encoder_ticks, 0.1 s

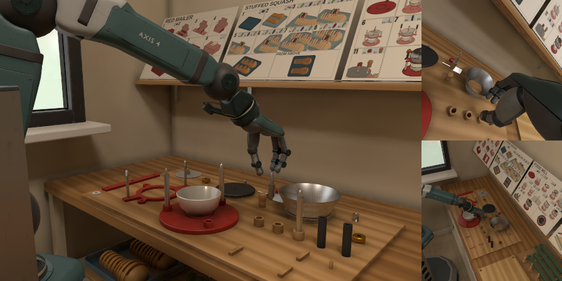R joints 61 5 111 22 0, 328 -460 171, 4 -7 -100, 48 -88 8, 26, tips 15 26 124, 24 67 125, 6 67 125. Torso joints 491. Base. Camera -472 -365 382, 98 4 -18, 4 -100 0
2747,2104,3310,2304,2049,26,15,26,124,24,67,125,6,67,125,491,0,0,2048

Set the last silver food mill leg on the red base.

2797,2163,3241,2307,2048,26,15,26,124,24,68,125,6,68,125,491,0,0,2048
